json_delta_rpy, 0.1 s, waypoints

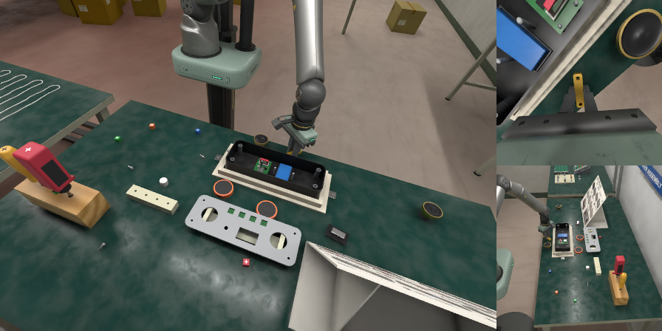R 318 476 5, 0 0 -100, -67 -74 0, 15. Base. Camera 888 486 550, -63 -18 -76, -34 94 6

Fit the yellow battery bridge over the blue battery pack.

{"arm": {"position": {"x": 0.0, "y": 0.0, "z": 6.0}, "rotation": {"roll": 0.3, "pitch": 0.2, "yaw": 0.0}, "grip": 0.00}, "base": {"forward": 0.0, "left": -0.2, "turn_left": 0.0}}
